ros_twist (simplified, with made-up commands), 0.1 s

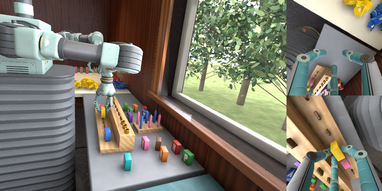R 366 -52 76, -2 0 -100, -46 89 1, 21, tips 0 -13 147, 24 14 149, -11 8 147. L 365 398 203, 0 0 -100, 54 84 0, 49, tips 0 33 146, 28 -17 147, -28 -17 147. Base. Camera 230 -884 427, 37 88 -29, 93 -36 11

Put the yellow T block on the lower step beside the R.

right_twist: {linear: {x: 0.002, y: -0.001, z: -0.032}, angular: {x: 0.00, y: 0.00, z: 0.00}}
right_gripper: {position: 0.006}
right_thumb: {thumb_x: 0.000, thumb_y: 0.000, thumb_z: 0.000}
right_index: {index_x: 0.000, index_y: 0.000, index_z: 0.000}
right_middle: {middle_x: 0.000, middle_y: 0.000, middle_z: 0.000}
left_twist: {linear: {x: 0.000, y: 0.000, z: 0.000}, angular: {x: 0.00, y: 0.00, z: 0.00}}
left_gripper: {position: 0.050}
left_thumb: {thumb_x: 0.000, thumb_y: 0.000, thumb_z: 0.000}
left_index: {index_x: 0.000, index_y: 0.000, index_z: 0.000}
left_middle: {middle_x: 0.000, middle_y: 0.000, middle_z: 0.000}
cmd_vel: {linear: {x: 0.000, y: 0.000}, angular: {z: 0.00}}
